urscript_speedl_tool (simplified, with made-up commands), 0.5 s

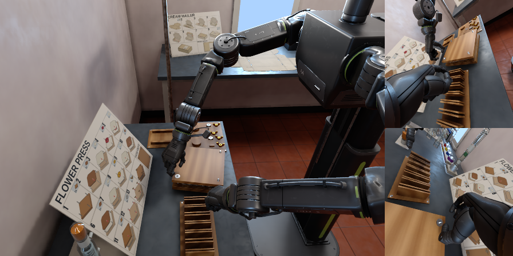R -57 653 602, 0 100 0, -54 0 -84, 18, tips 14 18 90, 14 60 92, 5 37 63, -8 34 55, -18 33 50. L 78 613 416, 0 100 0, 60 0 -80, 0, tips 28 -66 79, 24 -93 101, 4 -33 54, -8 -32 50, -18 -31 46. Base. Camera 736, 0 61 79, 100 0 0

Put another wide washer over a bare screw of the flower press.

right: speedl(in_tool([-0.001, -0.012, -0.024, 0.00, 0.00, 0.00]), a=5)
right: rq_move(198)
right: set_thumb([0.000, 0.000, 0.000])
right: set_index([0.000, 0.000, 0.000])
right: set_middle([0.000, 0.000, 0.000])
right: set_ring([0.000, 0.000, 0.000])
right: set_little([0.000, 0.000, 0.000])
left: speedl(in_tool([0.000, 0.000, 0.000, 0.00, 0.00, 0.00]), a=5)
left: rq_move(255)
left: set_thumb([0.000, 0.000, 0.000])
left: set_index([0.000, 0.000, 0.000])
left: set_middle([0.000, 0.000, 0.000])
left: set_ring([0.000, 0.000, 0.000])
left: set_little([0.000, 0.000, 0.000])
set_base([0.000, 0.000, 0.000])
